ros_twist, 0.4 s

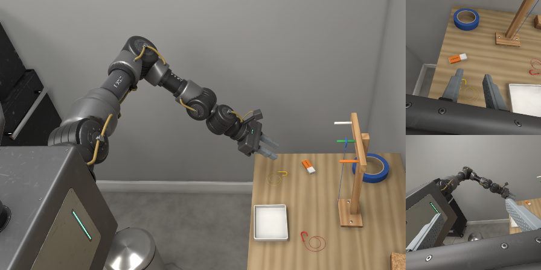R 428 -80 562, -35 93 -12, 93 33 -16, 110. L 474 597 143, 74 0 -67, -8 -99 -10, 36. Camera 524 -303 1082, -21 71 -68, 98 14 -16

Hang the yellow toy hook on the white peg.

right_twist: {linear: {x: 0.000, y: 0.000, z: 0.000}, angular: {x: 0.00, y: 0.00, z: 0.00}}
right_gripper: {position: 0.110}
left_twist: {linear: {x: -0.028, y: 0.050, z: -0.148}, angular: {x: -0.21, y: -0.04, z: 0.17}}
left_gripper: {position: 0.036}
